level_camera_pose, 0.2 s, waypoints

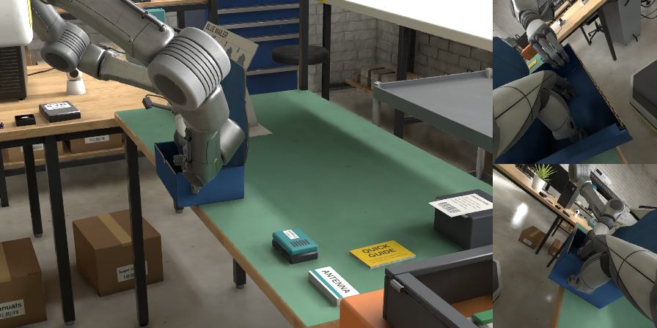R -128 648 1620, -11 95 30, -31 -31 90, 8, tips 17 38 133, 25 63 134, 7 63 133, -11 64 130. L -152 678 1776, 0 100 -1, -35 1 94, 79, tips 11 -3 134, 25 -98 136, 6 -98 135, -11 -100 132. Base. Camera 1477, -1 35 94, 100 2 0
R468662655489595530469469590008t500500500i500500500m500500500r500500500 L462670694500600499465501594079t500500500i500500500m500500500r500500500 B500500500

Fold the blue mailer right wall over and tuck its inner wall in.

R468660655485587547472450582001t492531486i498485495m500493497r500498499 L461671695500600500465500594081i500499500m500498501 B499501500
